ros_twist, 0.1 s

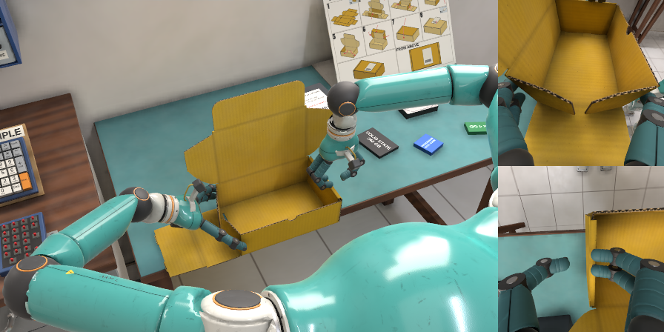R 482 -143 79, 0 2 -100, -1 100 2, 26, tips 0 -23 129, 12 20 129, -12 20 128. L 504 113 46, 1 -83 -56, -100 -2 1, 126, tips 0 91 136, 12 -89 137, -12 -87 139. Base. Camera -260 326 952, 69 -24 -69, -37 -93 -4

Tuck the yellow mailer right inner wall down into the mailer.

right_twist: {linear: {x: 0.000, y: 0.000, z: 0.000}, angular: {x: 0.00, y: 0.00, z: 0.00}}
right_gripper: {position: 0.030}
right_thumb: {thumb_x: 0.000, thumb_y: 0.000, thumb_z: 0.000}
right_index: {index_x: 0.000, index_y: 0.012, index_z: 0.011}
right_middle: {middle_x: 0.000, middle_y: 0.001, middle_z: 0.010}
left_twist: {linear: {x: 0.000, y: 0.000, z: 0.000}, angular: {x: 0.00, y: 0.00, z: 0.00}}
left_gripper: {position: 0.126}
left_thumb: {thumb_x: 0.000, thumb_y: 0.000, thumb_z: 0.000}
left_index: {index_x: 0.000, index_y: 0.000, index_z: 0.000}
left_middle: {middle_x: 0.000, middle_y: 0.000, middle_z: 0.000}
cmd_vel: {linear: {x: 0.000, y: 0.000}, angular: {z: 0.00}}
